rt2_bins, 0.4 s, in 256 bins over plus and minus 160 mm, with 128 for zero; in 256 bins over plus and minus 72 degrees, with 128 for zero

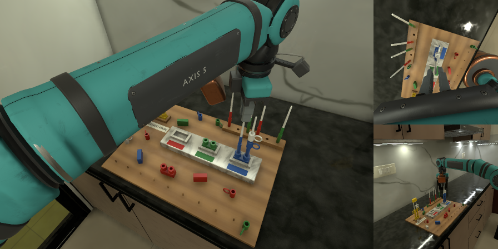R 677 -417 224, 0 0 -100, -98 -22 0, 14. Camera 286 -381 587, 66 19 -72, 22 -97 -6

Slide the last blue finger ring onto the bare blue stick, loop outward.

0 151 147 161 123 133 108 193
